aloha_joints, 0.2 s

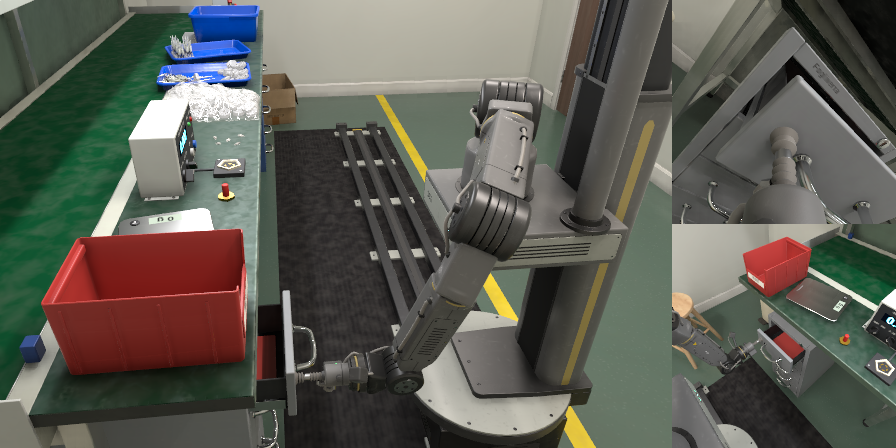R joints -67 95 -18 89 67 -75 -48, 501 269 55, 100 0 0, 0 -53 85, 0. Torso joints 359. Base. Camera 505 952 801, -10 -85 -52, -99 11 0
[-1.170, 1.657, -0.315, 1.550, 1.161, -1.309, -0.830, 0.00, 0.359, 0.000, 0.000, 0.000]

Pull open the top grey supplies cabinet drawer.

[-1.237, 1.638, -0.248, 1.640, 1.216, -1.385, -0.805, 0.00, 0.359, 0.000, 0.000, 0.000]
